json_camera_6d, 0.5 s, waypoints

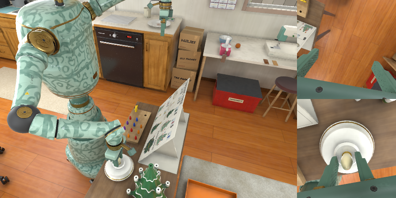R -139 279 840, -1 76 66, -29 62 -72, 35. L 88 -408 1086, -2 76 65, 15 -64 75, 110. Base. Camera 824, 2 -76 -65
{"right": {"position": [-0.139, 0.279, 0.840], "rotation": [0.956, 0.201, -0.213, -0.292, 0.624, -0.725], "gripper": 0.035}, "left": {"position": [0.088, -0.408, 1.086], "rotation": [-0.989, -0.113, 0.098, 0.148, -0.641, 0.753], "gripper": 0.110}, "base": [0.000, 0.000, 0.000]}

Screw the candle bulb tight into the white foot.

{"right": {"position": [-0.139, 0.279, 0.839], "rotation": [0.919, -0.250, 0.305, 0.394, 0.609, -0.689], "gripper": 0.019}, "left": {"position": [0.088, -0.408, 1.086], "rotation": [-0.989, -0.113, 0.098, 0.148, -0.641, 0.753], "gripper": 0.110}, "base": [0.000, 0.000, 0.000]}
